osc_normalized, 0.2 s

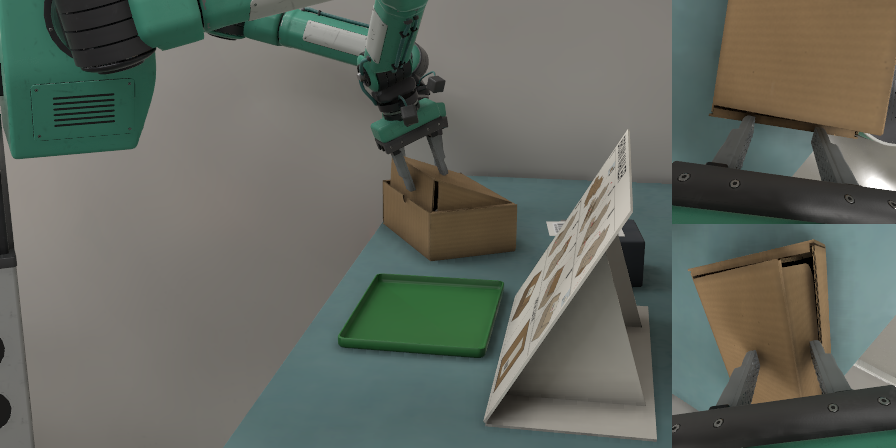R 630 33 1001, 35 0 -94, -94 1 -35, 54. L 683 174 973, -1 -36 -93, -100 4 0, 61. Base. Camera -114 -1681 1475, 31 91 -29, 95 -33 -2

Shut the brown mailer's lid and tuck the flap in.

[-0.008, -0.004, -0.004, 0.000, 0.000, 0.000, 0.05, 0.000, 0.000, 0.000, 0.000, 0.000, 0.000, -0.10, 0.000, 0.000, 0.000]
